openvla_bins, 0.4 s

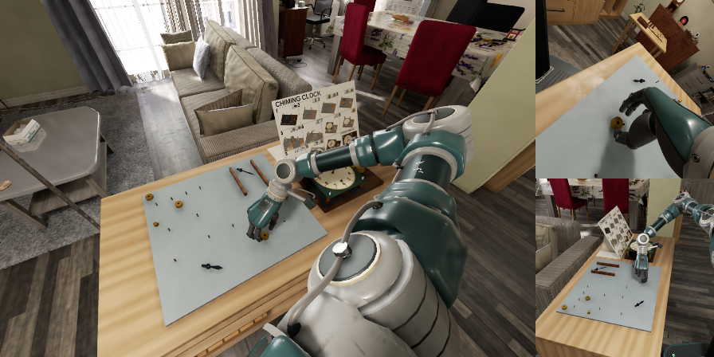R -9 170 661, 1 68 73, -77 47 -43, 35, tips 15 22 124, 24 72 125, 6 73 125, -9 40 66, -21 39 59. Base. Head -49 47. Camera 645, 0 -68 -73

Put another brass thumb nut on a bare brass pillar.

128 138 139 128 128 128 85 128 129 128 128 125 128 127 125 128 127 128 128 128 128 129 128 128 128 128 128
